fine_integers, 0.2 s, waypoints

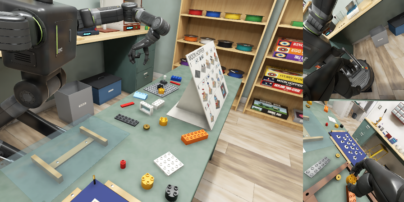R 121 -674 853, 0 -1 -100, 99 -15 0, 24, tips 15 27 124, 24 65 125, 6 66 125, -10 41 58, -21 41 52. L 417 199 882, 0 0 -100, 99 -16 0, 46, tips 15 -16 124, 24 -77 125, 6 -77 125, -10 -40 66, -22 -40 59. Base. Camera 492 -760 1173, 1 87 -49, 100 3 8
12110,-67406,85262,23738,20483,-143,2389,1456,2677,12398,2400,6485,12534,579,6646,12463,-957,4118,5768,-2143,4070,5233,41709,19907,88165,-23914,-20344,49,4620,1482,-1615,12440,2376,-7742,12502,606,-7727,12538,-988,-3992,6586,-2172,-3958,5934,0,0,0

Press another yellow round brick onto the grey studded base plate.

15885,-61114,85167,22663,21715,25,905,1753,5047,11605,2245,5395,12197,547,5748,12108,-1008,4199,5647,-2121,4096,5165,41710,19914,88146,-23917,-20347,43,4646,1491,-1593,12441,2373,-7749,12499,601,-7785,12532,-993,-3994,6588,-2134,-3982,5857,-7,10,-1
